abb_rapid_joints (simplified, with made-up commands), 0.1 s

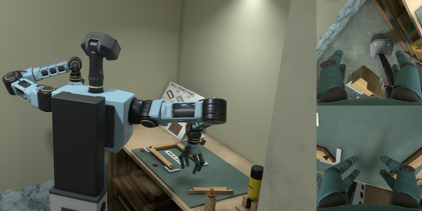R joints 42 111 -71 135 -98 59 -33, 272 -398 73, 0 1 -100, -47 -88 -1, 49, tips 19 -33 130, 19 33 131, -19 33 131, -19 -32 131. L joints 94 72 -70 133 -72 107 -26, 333 240 280, 0 0 -100, 0 -100 0, 112, tips 19 66 131, 19 -66 131, -19 -66 131, -19 66 131. Torso joints 720. Base. Camera -1313 -617 886, 92 23 -30, 26 -96 6
T_ROB_R: MoveAbsJ [41.6,111.4,-70.6,135.4,-97.9,59.5,-33.0], v10, fine, tool0;
T_ROB_R: g_MoveTo 49.5;
T_ROB_R: Set_thumb [18.7,-32.6,130.5];
T_ROB_R: Set_index [18.6,33.1,131.2];
T_ROB_R: Set_middle [-18.6,33.5,131.2];
T_ROB_R: Set_ring [-18.6,-32.4,130.8];
T_ROB_L: MoveAbsJ [94.3,71.8,-69.9,132.9,-72.1,106.5,-26.0], v10, fine, tool0;
T_ROB_L: g_MoveTo 111.7;
T_ROB_L: Set_thumb [18.6,66.1,131.0];
T_ROB_L: Set_index [18.6,-66.1,131.0];
T_ROB_L: Set_middle [-18.6,-66.1,131.0];
T_ROB_L: Set_ring [-18.6,66.2,131.0];
Set_torso [719.7];
Set_base [0.0,0.0,0.0];

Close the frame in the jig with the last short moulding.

T_ROB_R: MoveAbsJ [41.5,122.4,-77.5,133.6,-92.4,51.8,-28.2], v500, fine, tool0;
T_ROB_R: g_MoveTo 49.7;
T_ROB_R: Set_thumb [18.7,-32.8,130.5];
T_ROB_R: Set_index [18.6,32.7,131.1];
T_ROB_R: Set_middle [-18.6,34.3,131.2];
T_ROB_R: Set_ring [-18.6,-32.7,130.8];
Set_base [0.0,-0.1,0.0];
